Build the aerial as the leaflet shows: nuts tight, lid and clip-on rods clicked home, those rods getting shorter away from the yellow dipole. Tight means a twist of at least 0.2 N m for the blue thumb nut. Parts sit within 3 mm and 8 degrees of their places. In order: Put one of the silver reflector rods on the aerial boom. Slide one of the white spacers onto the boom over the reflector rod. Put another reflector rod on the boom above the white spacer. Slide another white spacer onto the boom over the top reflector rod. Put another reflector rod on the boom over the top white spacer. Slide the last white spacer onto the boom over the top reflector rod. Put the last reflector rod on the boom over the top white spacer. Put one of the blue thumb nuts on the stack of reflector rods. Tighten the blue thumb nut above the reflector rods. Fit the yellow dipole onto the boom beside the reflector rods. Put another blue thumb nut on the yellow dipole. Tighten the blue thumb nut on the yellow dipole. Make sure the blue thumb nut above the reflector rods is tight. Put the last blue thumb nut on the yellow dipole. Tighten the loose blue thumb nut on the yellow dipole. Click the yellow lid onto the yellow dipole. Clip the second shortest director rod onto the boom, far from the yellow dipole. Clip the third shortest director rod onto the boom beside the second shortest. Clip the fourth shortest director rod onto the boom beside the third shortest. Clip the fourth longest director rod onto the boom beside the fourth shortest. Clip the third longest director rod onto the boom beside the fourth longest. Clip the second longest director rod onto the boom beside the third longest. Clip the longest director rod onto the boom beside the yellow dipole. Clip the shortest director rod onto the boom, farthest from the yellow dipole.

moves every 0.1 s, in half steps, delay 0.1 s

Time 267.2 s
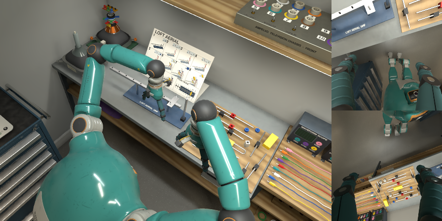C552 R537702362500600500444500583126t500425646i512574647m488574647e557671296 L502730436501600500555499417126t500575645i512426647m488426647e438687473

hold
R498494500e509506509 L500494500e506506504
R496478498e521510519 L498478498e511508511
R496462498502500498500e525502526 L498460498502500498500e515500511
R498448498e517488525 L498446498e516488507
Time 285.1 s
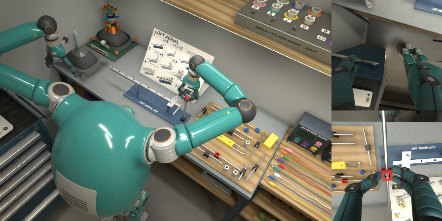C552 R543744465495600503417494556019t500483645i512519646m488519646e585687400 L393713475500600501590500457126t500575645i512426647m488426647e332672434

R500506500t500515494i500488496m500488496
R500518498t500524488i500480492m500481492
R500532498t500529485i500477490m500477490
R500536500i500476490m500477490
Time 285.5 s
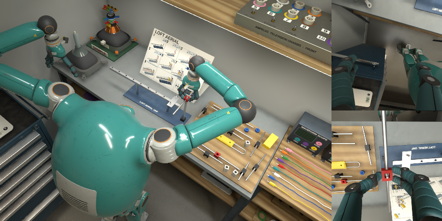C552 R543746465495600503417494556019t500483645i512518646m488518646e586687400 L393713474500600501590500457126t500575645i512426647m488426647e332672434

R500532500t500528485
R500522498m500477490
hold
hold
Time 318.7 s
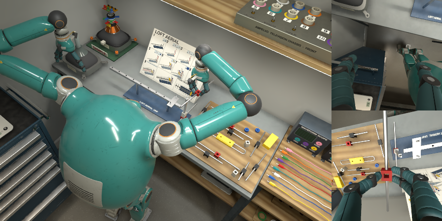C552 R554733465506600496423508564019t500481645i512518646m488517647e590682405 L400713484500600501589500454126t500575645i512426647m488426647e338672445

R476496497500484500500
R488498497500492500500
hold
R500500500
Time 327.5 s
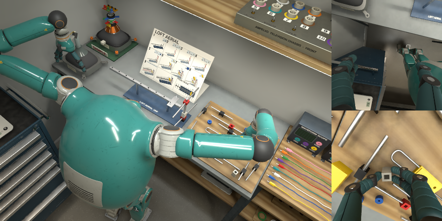C552 R626786427500600500400500491018t500482645i512517647m488517647e597697366 L400713484500600501589500454126t500575645i512426647m488426647e338672445

Rt500509497i500493498m500493498
Rt500513495i500490496m500490496
Rt500511496i500491497m500492497
R500494500t500510496
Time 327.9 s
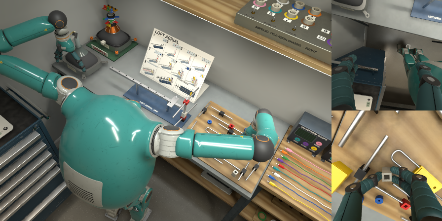C552 R626786427500600500400500491015t500483645i512516646m488516646e597697366 L400713484500600501589500454126t500575645i512426647m488426647e338672445

R500482500t500509497
R500470500i500492498m500493498
R500462500
R500462500t500508497i500493498
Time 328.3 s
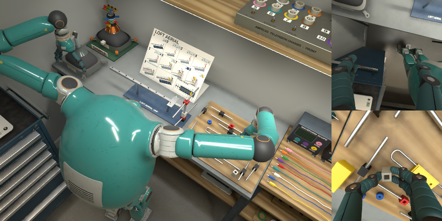C552 R626782427500600500400500491015t500483645i512515647m488516646e597695365 L400713484500600501589500454126t500575645i512426647m488426647e338672445

R500470500m500494498
R500480500t500507498i500494498m500495499
Rt500506498i500495498
R500498500t500505498m500496499
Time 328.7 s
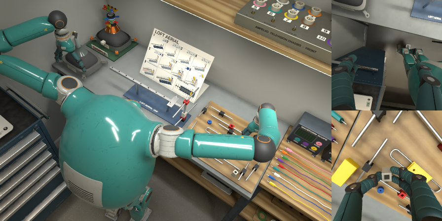C552 R626776427500600500400500491016t500483645i512515647m488516647e596693363 L400713484500600501589500454126t500575645i512426647m488426647e338672445

Ri500496498
Rt500504499i500496499m500497499
R490494505500498500500i500497499
R471482514500492500500t500505498i500496498m500496498
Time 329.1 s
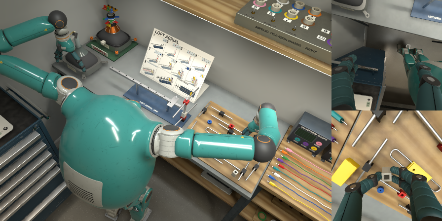C552 R626776427500600500400500491016t500482645i512516647m488516647e596693363 L400713484500600501589500454126t500575645i512426647m488426647e338672445

R448468525500484500500
R428458534500478500500t500505498i500496499m500497499
R415452541500474502500t500506498i500495499m500496499
R413450543500474502500t500510497i500493498m500493498
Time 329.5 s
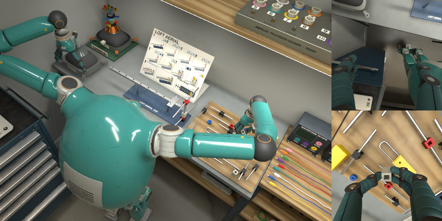C552 R613768433500600500402500478016t500483645i512516646m488516646e596690363 L400713484500600501589500454126t500575645i512426647m488426647e338672445

R411448543500474502500t500511496i500491497m500491497e501484524
R411448541500472502500t500510496m500492497e502490532
R411448543498472502500t500508497i500492498m500493498e504496536
R411450543498472502500t500507497i500494498m500494498e503498544
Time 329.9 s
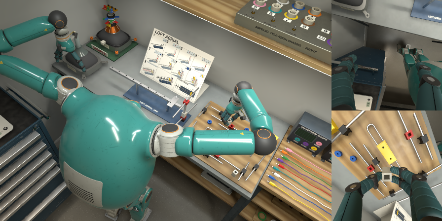C552 R594757442499600500409499459015t500483645i512516647m488516646e596688367 L400713484500600501589500454126t500575645i512426647m488426647e338672445

R413444543500474500500t500506498m500495498
R411450541500474502500
R411452541500472502500t500506498i500495498
R413448541500472502500m500496499
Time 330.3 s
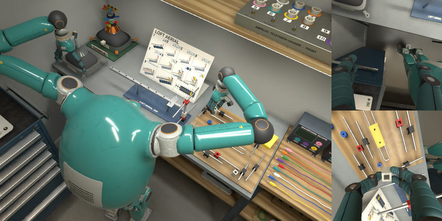C552 R575746451499600499419499441016t500483645i512515647m488516646e596687379 L400713484500600501589500454126t500575645i512426647m488426647e338672445

R411448543500474502500
R411450543500474500500e481484579
R413450541500474500500e477480577
R422454537500476502500e474482573
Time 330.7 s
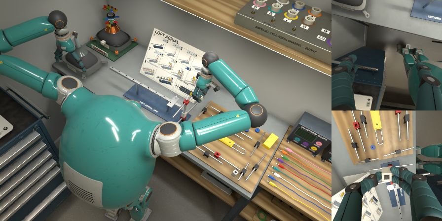C552 R556734460500600499433499426016t500483645i512516647m488516647e594685395 L400712484500600501589500454126t500575645i512426647m488426647e338672445

R434464530498480502500e476490563
R453470523500484500500e479488545
R471484512500490500500
R488494505
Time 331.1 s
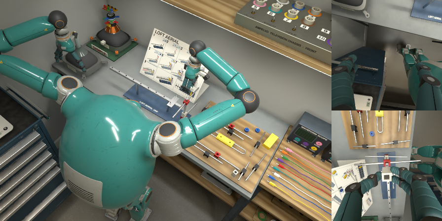C552 R543727466499600498444498417016t500483645i512516647m488516647e589682408 L400713484500600501589500454126t500575645i512426647m488426647e338672445

hold
R502500500
hold
R502510498
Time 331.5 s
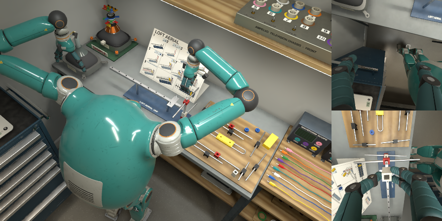C552 R542727467499600498445498417016t500483645i512516647m488516647e588682410 L400713484500600501589500454126t500575645i512426647m488426647e338672445

R504532496
R504544494502500500500
R504544496
R502538498
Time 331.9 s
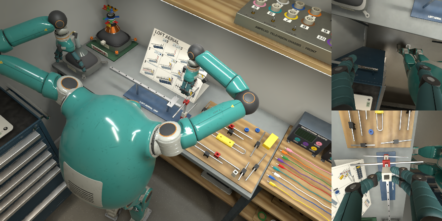C552 R543733466499600499445499417016t500483645i512516647m488516647e589684409 L400713484500600501589500454126t500575645i512426647m488426647e338672445

R500534500
R500530500
R500528500
R500520500
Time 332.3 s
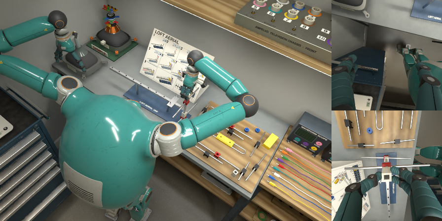C552 R543741466499600499445499417016t500483645i512516647m488516647e590688408 L400713484500600501589500454126t500575645i512426647m488426647e338672445

R500510498
hold
hold
hold
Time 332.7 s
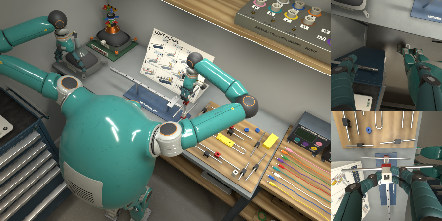C552 R543743465499600499445499417016t500483645i512516647m488516647e590690408 L400713484500600501589500454126t500575645i512426647m488426647e338672445

R500510500504500506500
R502522500507500512500
R504532498511500517500
R504536498513500519500e517518457
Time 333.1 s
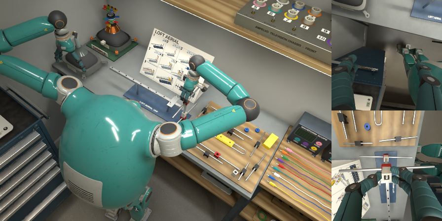C552 R543745466493600503445499417016t500483645i512516646m488516647e592691406 L400713484501600501589500454126t500575645i512426647m488426647e338672445

R502542498513500519500t500507497i500494498m500494498
R504542498513500519500
R504544498513500521500t500508497i500493498m500493497
R504544498513500521500t500510497i500492498m500491497
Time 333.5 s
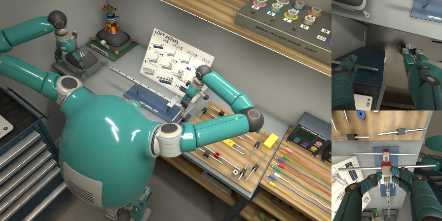C552 R543753465479597512445499416015t500483645i512516646m488516647e595696396 L400713484500600501589500454126t500575645i512426647m488426647e338672445

R504548498511500517500t500511496i500490497m500490496
R502550498509500513500t500512496m500489496
R502550498
R500548500t500511496m500490496
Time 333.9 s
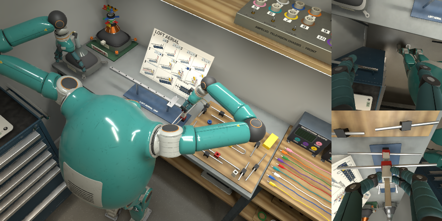C552 R543763465469593519445499416015t500484645i512515646m488516646e597701389 L400713484500600501589500454126t500575645i512426647m488426647e338672445

R500542500500500502500
R500534500
R500522500t500510497i500492498m500492498
R500518500t500511496i500491498
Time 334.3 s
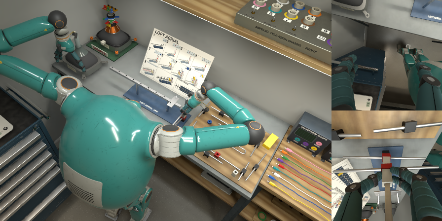C552 R544768465467592520445499416014t500484645i512515646m488515646e597705388 L400713484501600501589500454126t500575645i512426647m488426647e338672445

Rt500512495i500490497m500490497
hold
Rt500509497i500492498m500493498
Rt500503499i500497499m500497499
Rt500499500i500501500m500501500
Rt500498500i500502500m500502500
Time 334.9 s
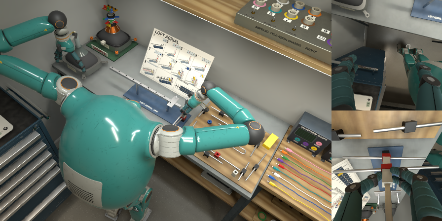C552 R544768465467592520445499416015t500483645i512515645m488516646e597705388 L400713484500600501589500454126t500575645i512426647m488426647e338672445

Rt500497500i500504501m500503500
Rt500496500i500505502m500504500
Ri500506503
Ri500507504
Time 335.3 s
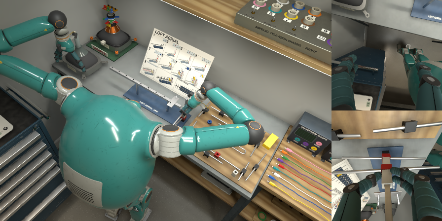C552 R543769465467592520445498416021t500480645i512516643m488519646e597705388 L400713484500600501589500454126t500575645i512426647m488426647e338672445

R500508498i500508504
R504488496
R508458496500500498500i500505502e502470492
R512424493495500490500t500499500i500501500m500501500e500452502
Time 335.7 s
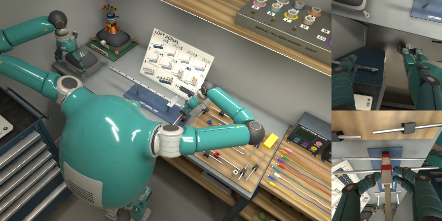C552 R544767465468593519445498416027t500478645i512523647m488521646e597705388 L400713484500600501589500454126t500575645i512426647m488426647e338672445

R513408491487500481500i500499499e495448518
R515400491483500475500e488446533
R515404491480500471500t500499501i500499500m500501500e485450543
R513412491480500471500e481452549
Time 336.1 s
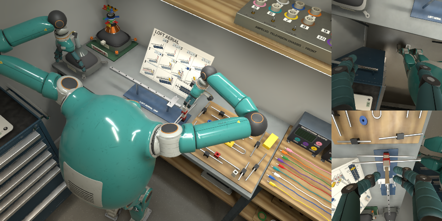C552 R548747462482598511445499417028t500477645i512522646m488522646e596694391 L400712484501600501589500454126t500575645i512426647m488426647e338672445

R510420493482498473500e479452547
R506438496487498483500e484466533
R504456498492500492500
R502476498
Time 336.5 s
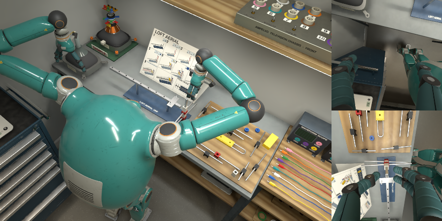C552 R550731461498600499445499416029t500477646i512522647m488522646e592684400 L400713484500600501589500454126t500575645i512426647m488426647e338672445

R500494500
hold
hold
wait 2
R511516485
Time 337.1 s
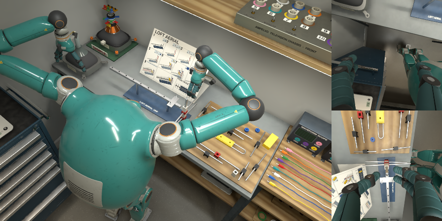C552 R550729461499600499445499417029t500477646i512522647m488522646e592683400 L400713484500600501589500454126t500575645i512426647m488426647e338672445

R524532469
R537548452498502502500
R544560441496502504500
R548568435496502504500
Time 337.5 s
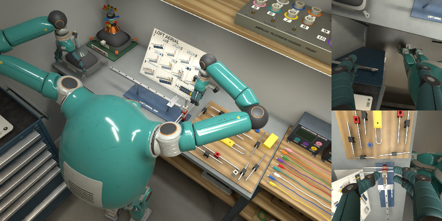C552 R556737453498600498444497417029t500477646i512522647m488522646e594685393 L400713484501600501589500454126t500575645i512426647m488426647e338672445

R548568433496502502500
R548568433496502502500
R548568433496502502500
R548568433496502502500
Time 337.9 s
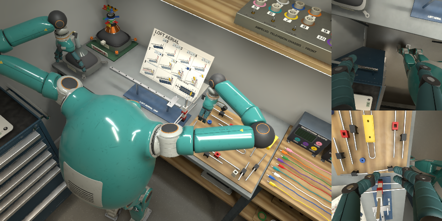C552 R566752438496600495443493418029t500477646i512522647m488522646e597688375 L400713484501600501589500454126t500575645i512426647m488426647e338672445

R548568433496502502500
R548568433498502502500
R548566435498502502500
R546562439496502502500
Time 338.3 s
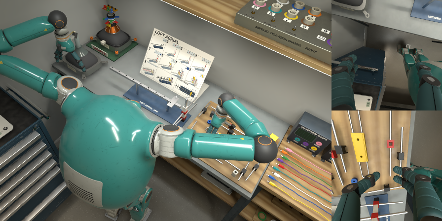C552 R577767424494600493442491419029t500477646i512522647m488522646e595687360 L400713484501600501589500454126t500575645i512426647m488426647e338672445

R539554446496502502500
R529544458
R522530471
R511514485
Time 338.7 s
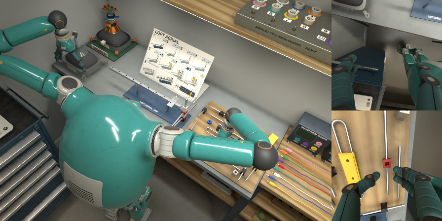C552 R584778413493599490442488420029t500477646i512522647m488522646e593686353 L400713484500600501589500454126t500575645i512426647m488426647e338672445

R502504496500502500500
hold
R500500500
R500502500
R500516498
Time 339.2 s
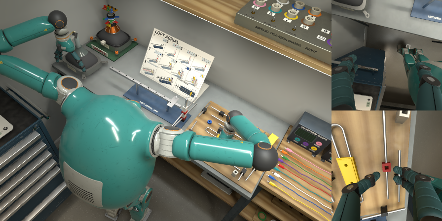C552 R585779412493599491441488420029t500477646i512522647m488522646e592686352 L400713484500600501589500454126t500575645i512426647m488426647e338672445

R500532496500502500500
R500536496
R500530498500502500500
R500526500
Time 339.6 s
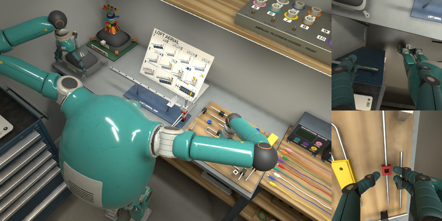C552 R585784411492599491440488421029t500477646i512522647m488522646e593688353 L400713484500600501589500454126t500575645i512426647m488426647e338672445

R500524500
hold
hold
R500500500
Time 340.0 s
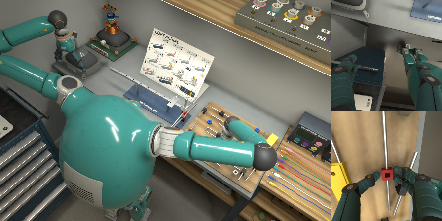C552 R585789411492599490440488421029t500477646i512522647m488522646e594690354 L400713484500600501589500454126t500575645i512426647m488426647e338672445

hold
Rt500505500i500496500m500496500
Rt500506500i500495500
Ri500495500m500496500
Ri500495500m500495500
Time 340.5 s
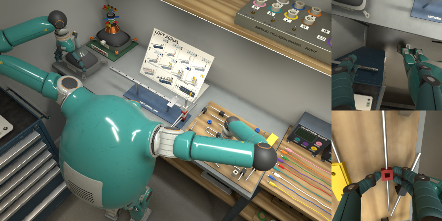C552 R585789411492599491440488421023t500480646i512520647m488520646e594690354 L400713484500600501589500454126t500575645i512426647m488426647e338672445

Rt500504498i500497499m500498499
Rt500509496i500494498m500495498
Rt500514494i500491496m500492497
Rm500491497
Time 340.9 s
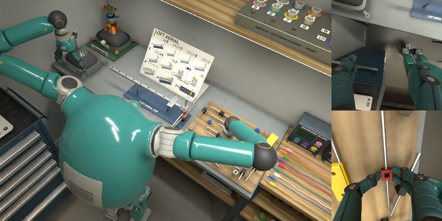C552 R585789411492599491440488421020t500481645i512518647m488519646e594690354 L400713484500600501589500454126t500575645i512426647m488426647e338672445

R500498500t500513495i500490496m500490497
R500488500i500490497
R500476500
R500464500m500491497
